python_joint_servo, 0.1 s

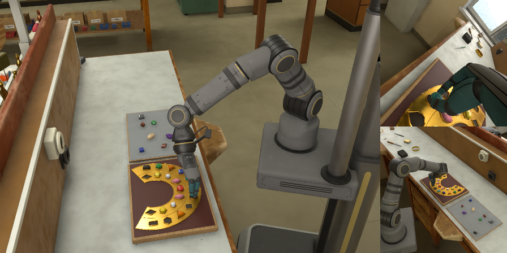R joints -58 30 -26 97 58 62 -110, 344 350 41, 0 0 -100, -40 92 0, 5, tips 13 26 105, 13 51 106, 5 37 57. Torso joints 532. Base. Camera 155 1106 808, 20 -79 -57, -97 -23 -3
arm.servo_j([-1.012, 0.527, -0.451, 1.697, 1.016, 1.082, -1.916])
arm.gripper.move(0.005)
arm.move_thumb(0.013, 0.026, 0.105)
arm.move_index(0.013, 0.051, 0.106)
arm.move_middle(0.005, 0.037, 0.057)
torso.move(0.532)
base.move(0.000, 0.000, 0.000)

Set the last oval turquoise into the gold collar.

arm.servo_j([-1.010, 0.524, -0.450, 1.702, 1.022, 1.078, -1.924])
arm.gripper.move(0.000)
arm.move_thumb(0.013, 0.032, 0.104)
arm.move_index(0.013, 0.045, 0.104)
